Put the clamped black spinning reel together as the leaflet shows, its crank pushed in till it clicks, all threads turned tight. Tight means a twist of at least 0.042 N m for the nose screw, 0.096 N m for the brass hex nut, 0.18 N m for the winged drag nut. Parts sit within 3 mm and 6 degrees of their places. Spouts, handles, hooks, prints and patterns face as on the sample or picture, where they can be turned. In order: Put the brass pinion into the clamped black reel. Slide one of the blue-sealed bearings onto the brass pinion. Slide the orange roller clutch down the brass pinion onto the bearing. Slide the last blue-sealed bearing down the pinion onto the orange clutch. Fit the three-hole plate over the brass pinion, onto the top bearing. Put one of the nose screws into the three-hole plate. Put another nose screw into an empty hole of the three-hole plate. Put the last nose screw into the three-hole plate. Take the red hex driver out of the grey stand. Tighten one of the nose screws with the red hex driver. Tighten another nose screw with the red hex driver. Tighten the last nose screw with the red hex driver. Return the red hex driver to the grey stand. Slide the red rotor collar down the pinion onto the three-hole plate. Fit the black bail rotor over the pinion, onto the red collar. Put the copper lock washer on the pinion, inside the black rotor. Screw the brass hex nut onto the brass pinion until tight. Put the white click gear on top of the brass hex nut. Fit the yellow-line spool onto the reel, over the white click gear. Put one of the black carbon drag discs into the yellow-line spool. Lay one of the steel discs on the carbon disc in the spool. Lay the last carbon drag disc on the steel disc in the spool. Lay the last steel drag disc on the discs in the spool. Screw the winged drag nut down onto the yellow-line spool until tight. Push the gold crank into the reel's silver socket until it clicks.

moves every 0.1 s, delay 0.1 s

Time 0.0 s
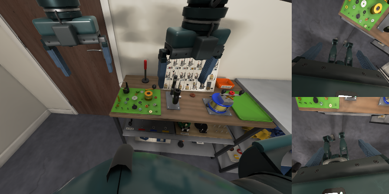C544 R527544308500600500599500516110e600503298 L460542318500600500599500517110e400499275 E490544

hold
R500503500 L500503500
R500510500e500509500 L500510500e500509500
R500518500e500518500 L500518500e500518500
R500522500e500522500 L500522500e500522500
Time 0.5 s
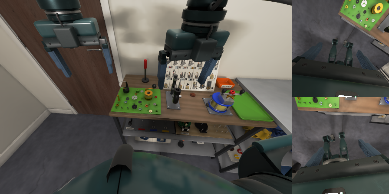C544 R527545308500600500599500516110e600502298 L460542318500600500599500517110e400498275 E490544

R500523500e500522500 L500523500e500522500
R500521500e500522500 L500522500e500522500
R500514500e499518499 L500515500e501518500
R500506500
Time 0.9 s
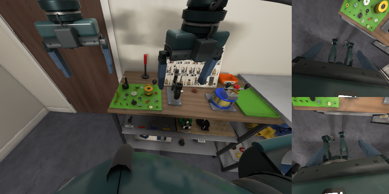C544 R527545308500600500599500516110e600502298 L460543318500600500599500517110e399499275 E490544

hold
R500500500
hold
hold
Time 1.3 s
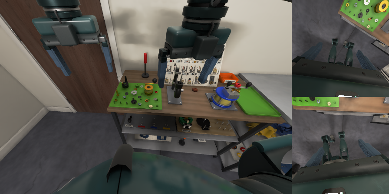C544 R527544308500600500599500516110e600503298 L460542318500600500599500517110e400499275 E490544

B500500499
B503498493
B508493482
B515488469
B520483456
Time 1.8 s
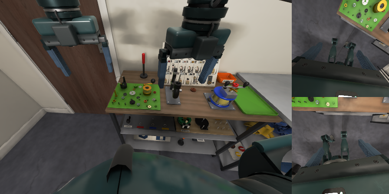C544 R527544308500600501599499516110e600503298 L460542318500600500599500517110e400499275 E490544

B524479445
B527476438
B530473431
B532471427
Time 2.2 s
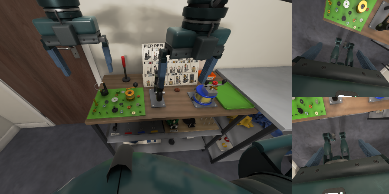C544 R527544308500600500599500516110e600503298 L460542318500600500599500517110e400499275 E490544

B533471425
B532472427
B530473430
B528475436
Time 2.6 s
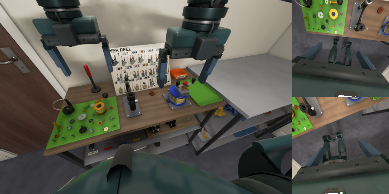C544 R527544308500600500599500516110e600503298 L460542318500600499599500517110e400499275 E490544

B525478443
B520482453
B515486465
B510491477
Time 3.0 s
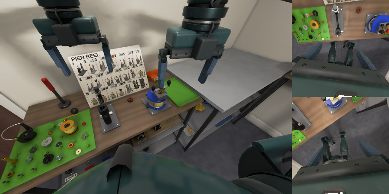C544 R527544308500600500599500516110e600503297 L460542318500600499599501517110e400499274 E490544

B505496489
hold
hold
hold
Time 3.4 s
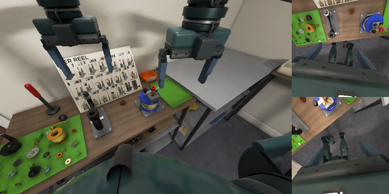C544 R527544308500600500599500516110e600503298 L460542318500600500599500517110e400499275 E490544

hold
hold
E513499
E540496
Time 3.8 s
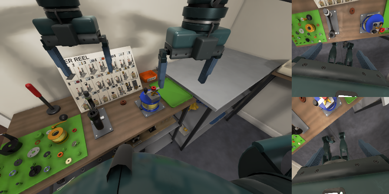C544 R527544308500600500599500516110e600503298 L460542318500600500599500517110e400499275 E490544

E574493
E604490
E622489
E624489
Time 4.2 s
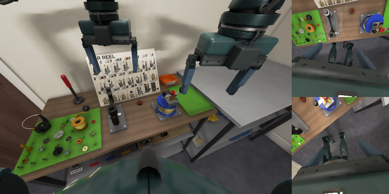C543 R547545298500600500600500490110e614503269 L484542325500600500600500491110e415500299 E505543

E610490
E581493
hold
hold
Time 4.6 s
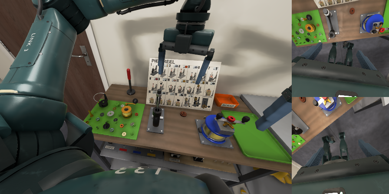C540 R573546268500600500583500444110e619504211 L531543322500600500583500445110e458501331 E533540

hold
hold
hold
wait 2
B500499502
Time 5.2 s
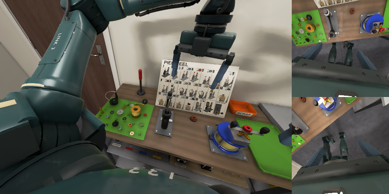C540 R576546263500600500579500439110e618504203 L538543319500600500579500439110e465501334 E537540

B501494509
B503487519
B504479530
B506474538
